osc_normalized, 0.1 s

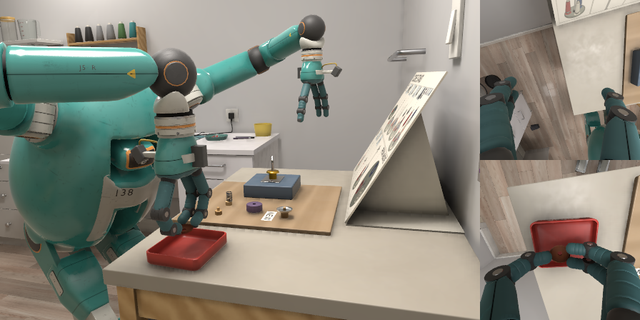R 514 -231 43, 0 0 -100, -21 98 0, 19, tips 0 -20 130, 12 16 131, -12 17 131. L 444 393 161, 0 0 -100, 0 -100 0, 126, tips 0 75 145, 12 -74 147, -12 -74 147. Camera 918 -644 266, -57 80 -20, 82 57 -4

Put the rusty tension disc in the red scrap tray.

[-0.003, 0.015, -0.042, 0.000, 0.000, 0.000, 0.92, 0.000, 0.000, 0.000, 0.000, 0.000, 0.000, 0.000, 0.000, 0.000, 0.000, 0.000, 0.000, 0.000, 0.000, 0.000, -1.00, 0.000, 0.000, 0.000, 0.000, 0.000, 0.000, 0.000, 0.000, 0.000]
